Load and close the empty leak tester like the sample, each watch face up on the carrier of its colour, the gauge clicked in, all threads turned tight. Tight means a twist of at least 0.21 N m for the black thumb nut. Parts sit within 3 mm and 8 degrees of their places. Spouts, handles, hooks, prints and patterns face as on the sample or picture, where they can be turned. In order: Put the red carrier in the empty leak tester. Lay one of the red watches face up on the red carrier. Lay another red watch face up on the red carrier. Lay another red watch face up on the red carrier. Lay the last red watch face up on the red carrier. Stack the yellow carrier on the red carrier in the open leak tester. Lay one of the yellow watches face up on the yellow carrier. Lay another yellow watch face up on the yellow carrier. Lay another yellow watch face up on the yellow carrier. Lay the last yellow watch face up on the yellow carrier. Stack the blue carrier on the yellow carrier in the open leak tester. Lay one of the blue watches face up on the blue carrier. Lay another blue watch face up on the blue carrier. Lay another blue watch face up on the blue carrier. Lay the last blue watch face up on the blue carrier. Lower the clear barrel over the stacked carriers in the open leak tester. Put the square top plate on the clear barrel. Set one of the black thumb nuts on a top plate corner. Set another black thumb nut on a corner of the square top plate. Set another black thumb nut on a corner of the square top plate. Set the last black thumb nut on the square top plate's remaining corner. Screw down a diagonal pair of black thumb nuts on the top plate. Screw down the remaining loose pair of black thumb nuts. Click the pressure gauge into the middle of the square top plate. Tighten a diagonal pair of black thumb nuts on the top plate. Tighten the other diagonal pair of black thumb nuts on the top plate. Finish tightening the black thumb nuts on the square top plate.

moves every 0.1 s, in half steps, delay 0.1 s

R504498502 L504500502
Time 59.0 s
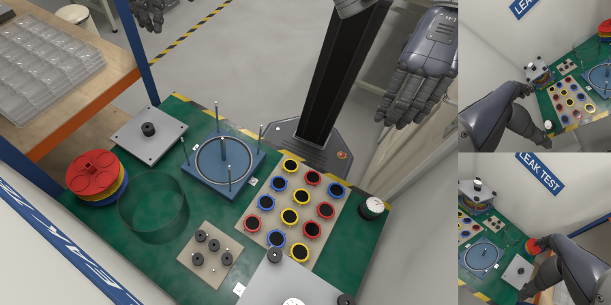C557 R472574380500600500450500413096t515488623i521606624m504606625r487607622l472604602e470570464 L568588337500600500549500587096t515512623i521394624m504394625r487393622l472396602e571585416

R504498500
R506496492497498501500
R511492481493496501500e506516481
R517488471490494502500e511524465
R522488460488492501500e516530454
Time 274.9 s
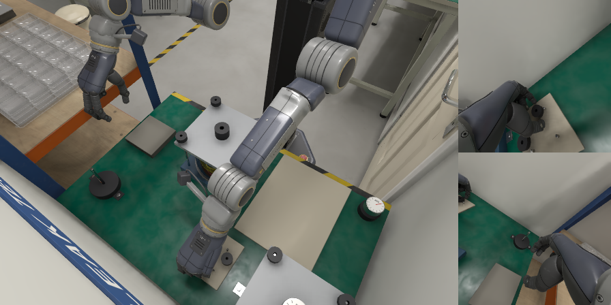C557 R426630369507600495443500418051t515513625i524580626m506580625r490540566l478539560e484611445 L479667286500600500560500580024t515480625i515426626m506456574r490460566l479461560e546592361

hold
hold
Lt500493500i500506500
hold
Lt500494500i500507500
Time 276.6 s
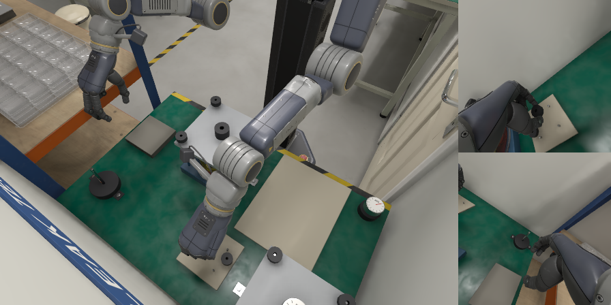C557 R426630369507600495443500418051t515513625i524580626m506580625r490540566l478539560e484611445 L483651292500600499560501580011t515472624i516435626m507456567r490460559l479461554e554600368

L534422561
L534422561m500500497
L534422561m500499498r499499499l500499499
L536428566
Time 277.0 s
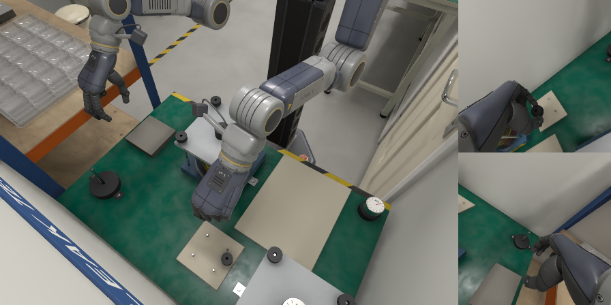C557 R426630369507600495443500418051t515513625i524580626m506580625r490540566l478539560e484611445 L490634306499600499560501580011t515472624i516435626m507456564r490459557l479460552e560607376

L542440573
L545460581m500500499r500498499l500499499
L548480589
L549494592
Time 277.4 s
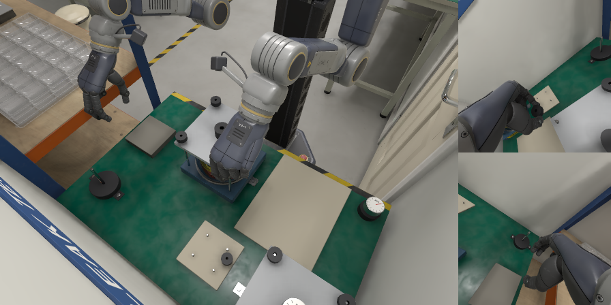C557 R426630369507600495443500418051t515513625i524580626m506580625r490540566l478539560e484611445 L499623322499600499560501580012t515472624i516435626m507455563r490458556l478458551e566610385

L551500593
L551502593
L551502593
L549506587
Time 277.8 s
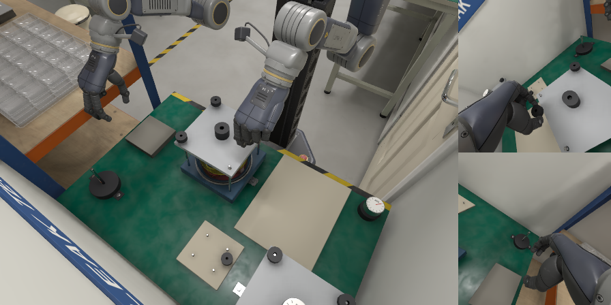C557 R426630369507600495443500418051t515513625i524580626m506580625r490540566l478539560e484611445 L510623342499600499560501580012t515472624i516435626m507455563r490457556l478458551e576614402

L542512578
L530520555
L515528526
L503524508
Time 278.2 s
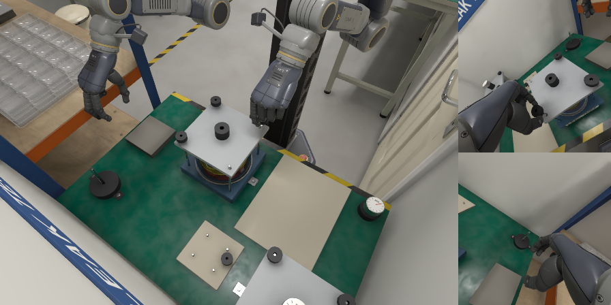C557 R426630369507600495443500418051t515513625i524580626m506580625r490540566l478539560e484611445 L518626356500600500560501580012t515472624i516435626m507455563r490457556l478458551e587612419

L500512500
hold
hold
hold
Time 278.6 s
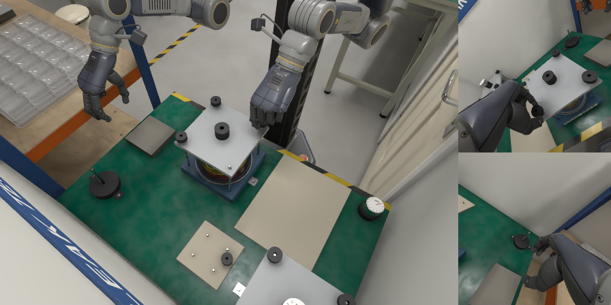C557 R426630369507600495443500418051t515513625i524580626m506580625r490540566l478539560e484611444 L517628356500600500560500580012t515472624i516435626m507455563r490457556l478458551e589611421

L502502501
L500508500
L500510500
L502510501t503488497
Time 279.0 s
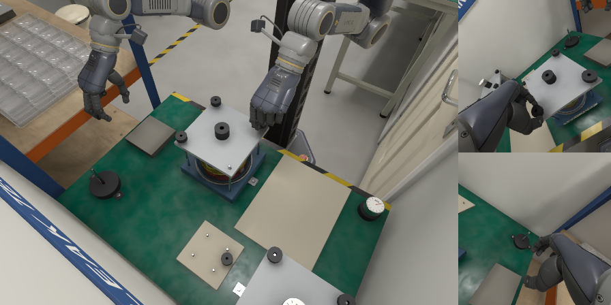C557 R426630369507600495443500418051t515513625i524580626m506580625r490540566l478539560e484611445 L517630356500600500560500580012t515472624i516435626m507455563r490457556l478458551e589611421

L502510501
L502508501
hold
hold
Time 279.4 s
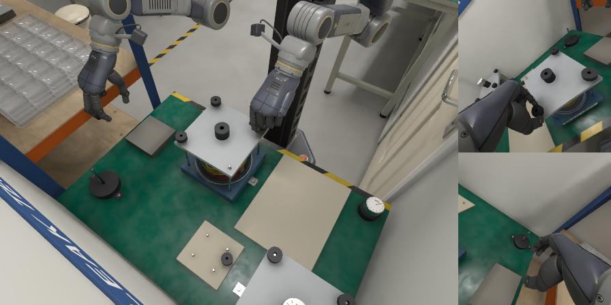C557 R426630369507600495443500418051t515513625i524580626m506580625r490540566l478539560e484611445 L517631356500600500560500580012t516472624i516435626m507455563r490457556l478458551e589610422

Lt500491498i500509498
Lt500497499i500503499
Lt500501500i500499500
Lt501502500i501498500
Lt500503500i500497500
L501500503t500504500i500496500
Lt499505500i500494500m500501505r500502504l500502504
Li500496500m500501506r500501503l500501503
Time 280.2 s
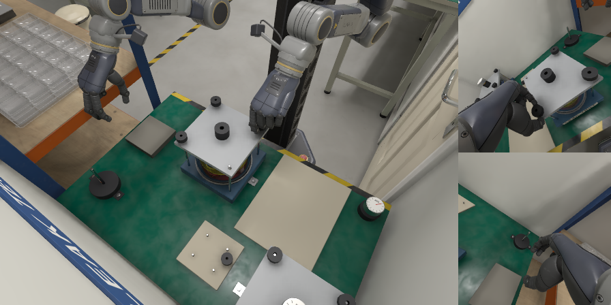C557 R426630369507600495443500418051t515513625i524580626m506580625r490540566l478539560e484611445 L517632356500600500560500580019t516477624i515430626m507455563r490457556l478458551e589610423

Lm500499507r500502506l501502506
Lm500500506r500500504l501500503
L502496501m500500505r500500504l500500503
L502482501r500500502l500500502
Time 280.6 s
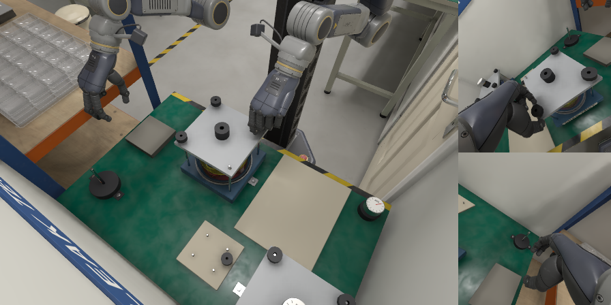C557 R426630369507600495443500418051t515513625i524580626m506580625r490540566l478539560e484611445 L517632356500600500560500580023t516480624i515427626m507456572r490459562l478460556e589610423

L500470496r500500502
L490468469500504500500m499500501r500500502
L481472439500506500500l501500501
L474488414500506500500m500500501r500501501
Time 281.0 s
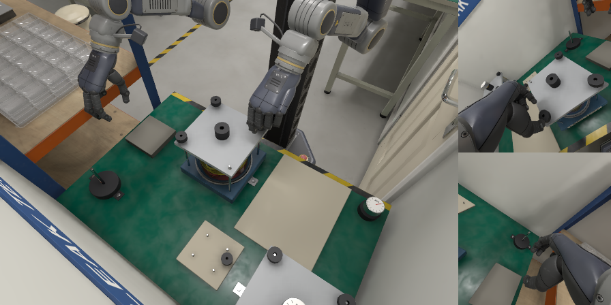C557 R426630369507600495443500418051t515513625i524580626m506580625r490540566l478539560e484611445 L516626351500600500562501579023t516480624i516427626m506456574r490459565l478460558e586612418

L472506405500506500500r500501501l500501501
L471522406500506500500l500501501
L473534412499506502500
L474546414499506502500
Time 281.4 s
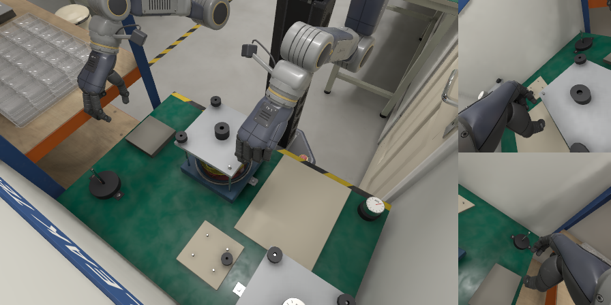C557 R426630369507600495443500418051t515513625i524580626m506580625r490540566l478539560e484611445 L509628331500600500565500576023t516480624i516427626m506456574r490460566l478461560e575614401

L475554417497506501500
L475556417497506501500
L475558419500506500500
L473558418500506500500
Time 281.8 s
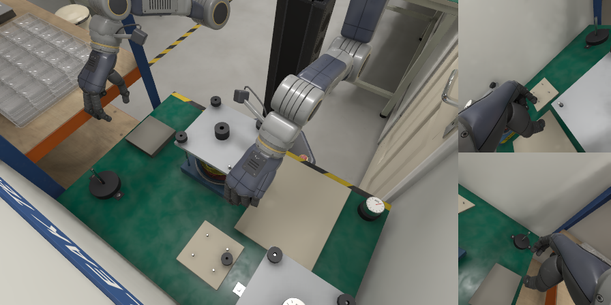C557 R426630369507600495443500418051t515513625i524580626m506580625r490540566l478539560e484611445 L504640312500600500569500572023t516480624i516427626m506456574r490460566l479461560e569612390

L475558419497506501500e479476434
L477556420497506501500
L479554425497504501500
L482548442497504501500
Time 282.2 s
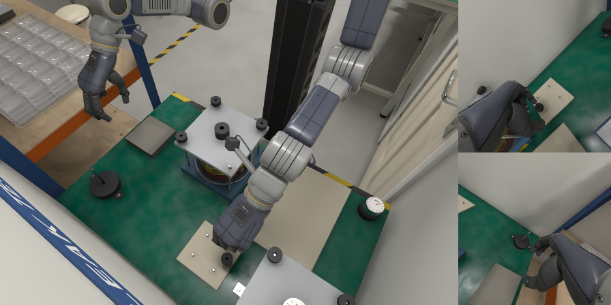C557 R426630369507600495443500418051t515513625i524580626m506580625r490540566l478539560e484611445 L498652293500600501572499569023t516480624i516427626m506456574r490460566l479461560e564606375

L488540464
L496526485
L500512500
hold
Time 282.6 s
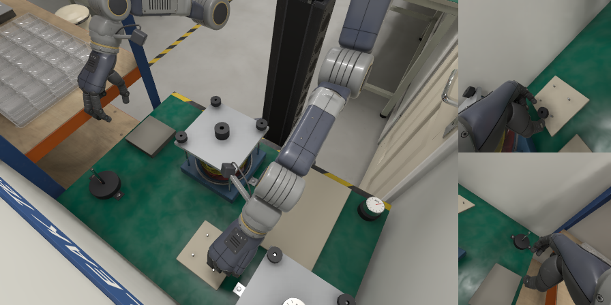C557 R426630369507600495443500418051t515513625i524580626m506580625r490540566l478539560e484611445 L496660286500600500573500568023t516480624i516427626m506456574r490460566l479461560e560601367

hold
L499500502
hold
hold
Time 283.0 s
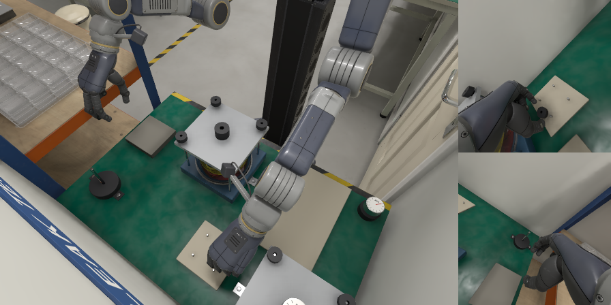C557 R426630369507600495443500418051t515513625i524580626m506580625r490540566l478539560e484611445 L496660286500600500573500568023t516480624i516427626m506456574r490460566l479461560e560601367

L502506501
L500516500
L499520502
L499520502
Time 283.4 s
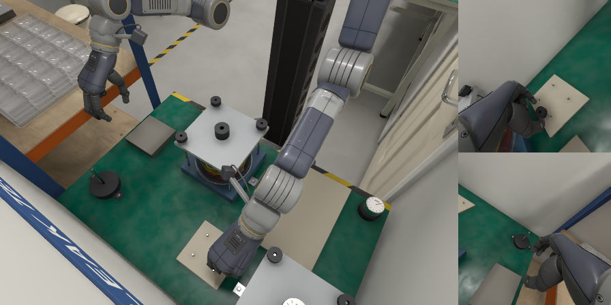C557 R426630369507600495443500418051t515513625i524580626m506580625r490540566l478539560e484611445 L496663286500600500573500568023t516480624i516427626m506456574r490460566l479461560e559601366

L501518503
L501514503
L501508503
hold
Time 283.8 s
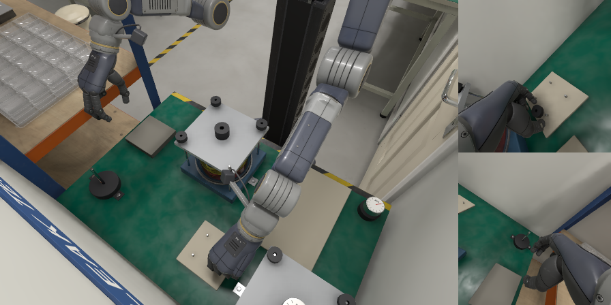C557 R426630369507600495443500418051t515513625i524580626m506580625r490540566l478539560e484611445 L496667286500600500573500568023t516480624i516427626m506456574r490460566l479461560e559601366

hold
Lt499496500i499505500
Lt499495500
Lt500495500i500506500
Lt500495500i500506500
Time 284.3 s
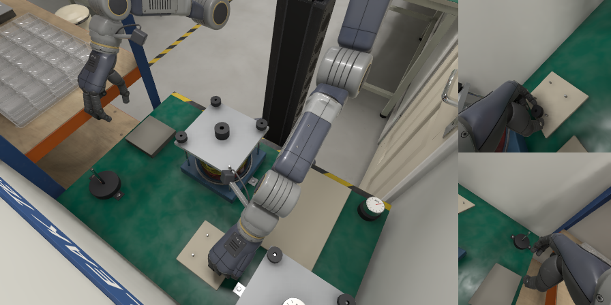C557 R426630369507600495443500418051t515513625i524580626m506580625r490540566l478539560e484611445 L496667286500600500573500568017t515476624i515431626m506456574r490460566l479461560e558600366

Lt500496500i500506500
Lt500499500
Lt501496499i501505498m500500499r500500499l500500499
Lt501491498i502509497m500500497r500500497l501499498
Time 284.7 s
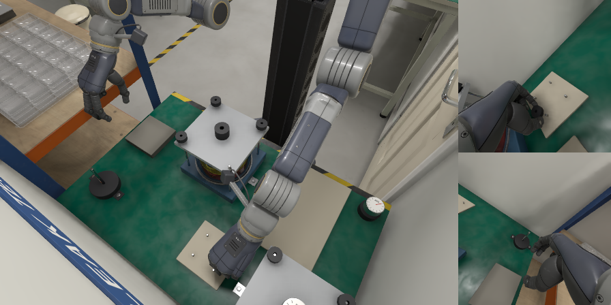C557 R426630369507600495443500418051t515513625i524580626m506580625r490540566l478539560e484611445 L496667286500600500573500568014t515474625i515435626m506456574r490460566l479461560e558600366

L501496503t501487497i502511497l501500497
L501484503m500500497r500500497l501499497
L500468504i501511497m500500497r500500497
L503446519m500500497r500500497l500500498
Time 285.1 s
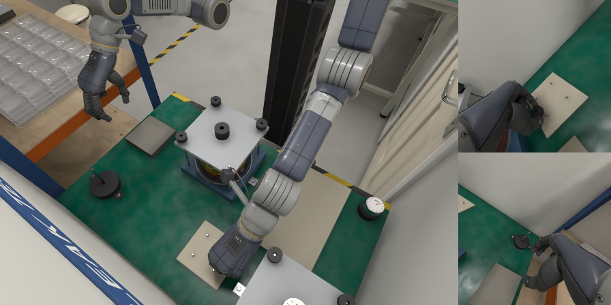C557 R426630369507600495443500418051t515513625i524580626m506580625r490540566l478539560e484611445 L496665286500600500573500568012t515473624i516436626m507456571r490460563l479460556e559601366

L504432537m500500497r500500497l500500498
L504424550
L505422559m500500497r500499497l500499498
L505422563
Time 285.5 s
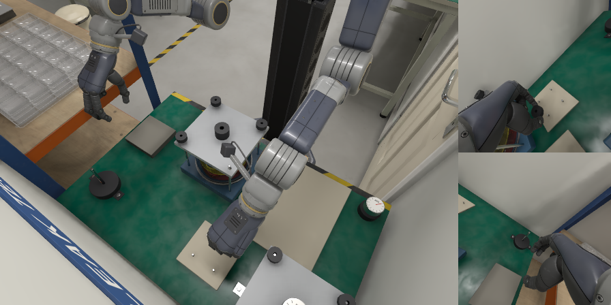C557 R426630369507600495443500418051t515513625i524580626m506580625r490540566l478539560e484611445 L496650294500600499573501568012t515473624i515436625m507456568r490460559l479460554e562605372

L504422565t501488497m500500497r500499498l500499498
L504422565
L504424565m500499498r499499499
L503432571
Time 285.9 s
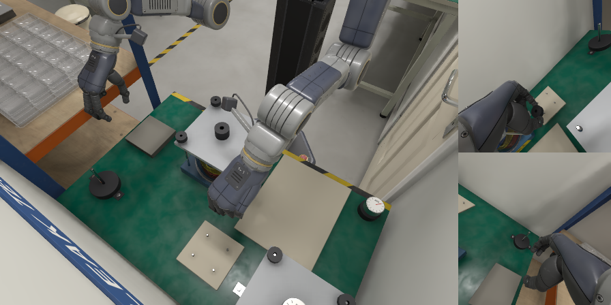C557 R426630369507600495443500418051t515513625i524580626m506580625r490540566l478539560e484611445 L497633308500600499573501568012t515473624i515436625m507456564r490459557l478459552e565608379

L504446580
L505474583m500500499r500499499l500499499
L505502572
L502518545
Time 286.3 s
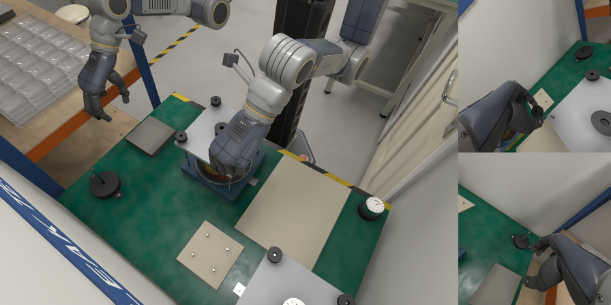C557 R426630369507600495443500418051t515513625i524580626m506580625r490540566l478539560e484611445 L498624324500600499573501568012t515473624i515436625m507455563r490458556l478458551e567611386

L502524516
L501518503
hold
hold
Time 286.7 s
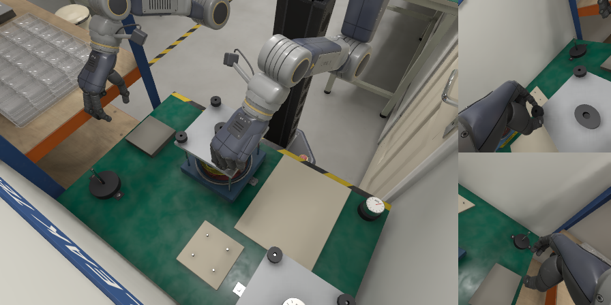C557 R426630369507600495443500418051t515513625i524580626m506580625r490540566l478539560e484611445 L498628328500600500573500568012t515473624i515436625m507455563r490458556l478458551e569612391

hold
L500502500
L498506499
L498508499
L500508500
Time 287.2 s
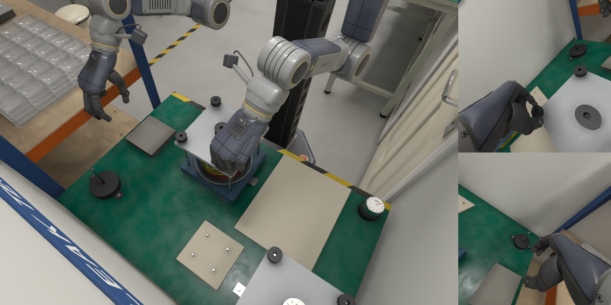C557 R426630369507600495443500418051t515513625i524580626m506580625r490540566l478539560e484611445 L498629328500600500573500568012t515473624i515436625m507455563r490458556l478458551e569612391

L501510503
L501508503
L502504501
L502500501
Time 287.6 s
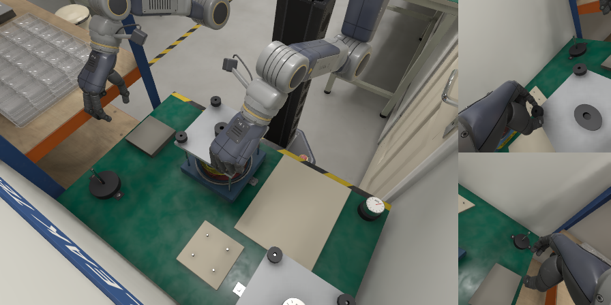C557 R426630369507600495443500418051t515513625i524580626m506580625r490540566l478539560e484611445 L497631328500600500573500568012t515473624i515436625m507455563r490458556l478458551e570612392

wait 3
Ri499501500
Rt500497500i499504500m500495498
Rt500490501i497512501m499482489
Rt500481500i494520500m499469471
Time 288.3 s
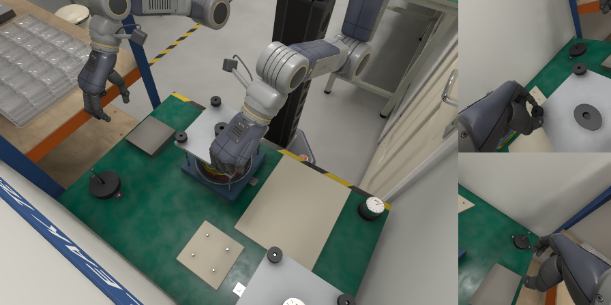C557 R426630369507600495443500418053t515512625i523583626m506577624r490540566l478539560e484611445 L497631328500600500573500568012t515473624i515436625m507455563r490458556l478458551e570612392

Rt500479498i493520498m500471459
Rt500485497m501486466
Rm500495481
Rm501499492
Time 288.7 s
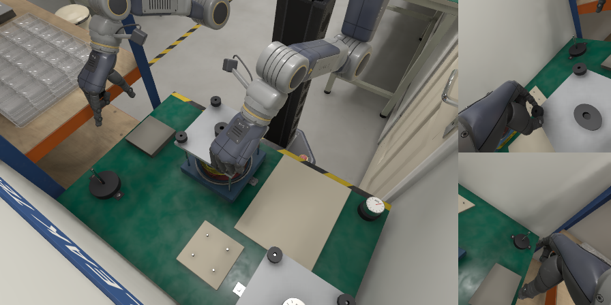C557 R426630369507600495443500418070t515490623i516604624m506545580r490540566l478539560e484611445 L497631328500600500573500568012t515473624i515436625m507455563r490458556l478458551e570612392

Ri499501499
hold
Rt500504501i499498500 Lt501489497i502510497r500499500
R505490502499494502500t500517502i500492501 L504500506500506500500t500495499i500505499
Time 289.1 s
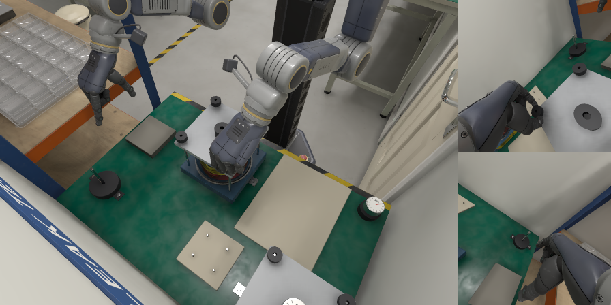C557 R426630369507600495443500418069t515488623i515602625m506544575r490540566l478539560e484611445 L497631328500600500573500568012t515473624i515436625m507455563r490458556l478458551e570612392

R512478503499488502500t500518502i500490500 L510502511500514500500t500501500i500499500r500501500
R537478510501484503500t500514501 L514502517500518500500t500502500i500499500r500501500
R570488516501482503500t500504500i500497498 L516502518500518500500t500505500i501500499
R591496521501480503500t500501500i500498500 L512502516502512501500t500505500i501501499
